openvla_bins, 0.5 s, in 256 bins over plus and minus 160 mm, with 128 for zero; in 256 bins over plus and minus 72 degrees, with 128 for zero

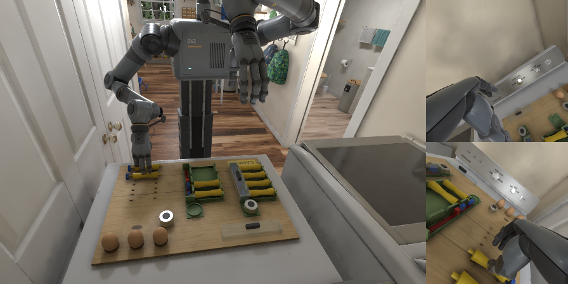R -254 96 831, -4 83 55, 17 55 -82, 29, tips 17 24 123, 26 70 125, 6 70 125, -13 40 67. L 68 -133 547, -5 83 55, -27 -54 80, 96, tips 17 13 122, 29 -106 123, 6 -107 125, -18 -107 121. Base. Camera 1546, 5 -83 -55

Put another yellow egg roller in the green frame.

119 131 132 128 128 128 80 128 128 128 128 128 128 128 128 128 128 128 128 128 128 128 128 128 128 255 128 128 128 128 128 128 128 128 128 128 128 128 128 128 128
